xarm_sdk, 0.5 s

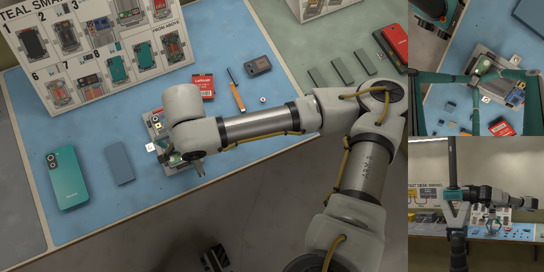R 431 -174 1, 1 1 -100, 100 -1 1, 22, tips 0 -17 167, 15 8 167, -15 9 167. Base. Camera 115 -80 993, 33 -14 -93, -42 -91 -1
arm.set_servo_cartesian([431.4, -173.9, 1.0, 179.5, -0.4, 89.2])
arm.set_gripper_position(105)
arm.move_thumb(0.0, -16.6, 166.6)
arm.move_index(15.2, 8.3, 167.3)
arm.move_middle(-15.3, 8.6, 166.7)
base.move(0.0, 0.0, 0.0)

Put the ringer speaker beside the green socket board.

arm.set_servo_cartesian([431.9, -174.3, -3.4, 179.5, -0.2, 89.0])
arm.set_gripper_position(92)
arm.move_thumb(0.0, -14.8, 165.8)
arm.move_index(14.1, 8.5, 167.2)
arm.move_middle(-14.3, 7.7, 166.6)
base.move(0.2, -0.1, 0.0)
